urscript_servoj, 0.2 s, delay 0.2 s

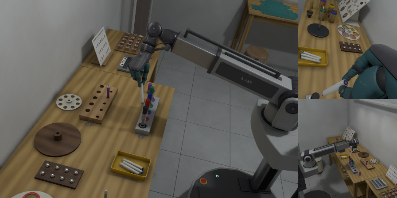R joints 17 101 156 40 -94 -56, 674 -55 262, -18 18 -97, 66 75 1, 0, tips 14 39 122, 16 60 122, 7 32 70, -8 28 65, -16 31 57. Torso joints 614. Camera 711 992 1021, -6 -78 -62, -99 -3 13
servoj([0.2986, 1.7552, 0.156, 0.6977, -1.6415, -0.9688])
rq_move(255)
set_thumb([0.014, 0.039, 0.122])
set_index([0.016, 0.060, 0.122])
set_middle([0.007, 0.032, 0.070])
set_ring([-0.008, 0.028, 0.065])
set_little([-0.016, 0.031, 0.057])
set_torso([0.614])

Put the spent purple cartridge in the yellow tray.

servoj([0.1515, 1.7305, 0.183, 0.7556, -1.6854, -0.8680])
set_thumb([0.022, 0.072, 0.103])
set_index([0.023, 0.027, 0.106])
set_middle([0.007, 0.033, 0.070])
set_ring([-0.009, 0.029, 0.063])
